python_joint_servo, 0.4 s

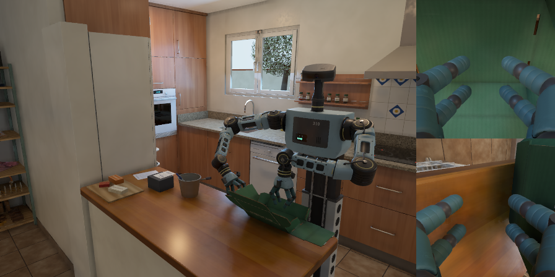R joints 64 71 -97 98 130 -48 -93, 410 -219 984, 0 71 -71, 0 71 71, 46, tips 19 -31 131, 19 31 131, -19 31 131, -19 -31 131. L joints 62 24 -77 103 65 -96 -16, 417 37 1036, 1 0 -100, 0 100 0, 32, tips 19 24 131, 19 -24 131, -19 -24 131, -19 24 131. Torso joints 863. Base. Camera 1491 662 1627, -67 -70 -23, -72 69 -1
right.servo_j([1.112, 1.242, -1.687, 1.712, 2.272, -0.841, -1.621])
right.gripper.move(0.046)
right.move_thumb(0.019, -0.031, 0.131)
right.move_index(0.019, 0.031, 0.131)
right.move_middle(-0.019, 0.031, 0.131)
right.move_ring(-0.019, -0.031, 0.131)
left.servo_j([1.085, 0.425, -1.335, 1.791, 1.138, -1.676, -0.283])
left.gripper.move(0.032)
left.move_thumb(0.019, 0.024, 0.131)
left.move_index(0.019, -0.024, 0.131)
left.move_middle(-0.019, -0.024, 0.131)
left.move_ring(-0.019, 0.024, 0.131)
torso.move(0.863)
base.move(0.000, 0.000, 0.000)

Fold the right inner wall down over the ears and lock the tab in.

right.servo_j([1.112, 1.241, -1.688, 1.713, 2.270, -0.840, -1.619])
left.servo_j([1.106, 0.606, -1.262, 1.848, 1.212, -1.695, -0.413])
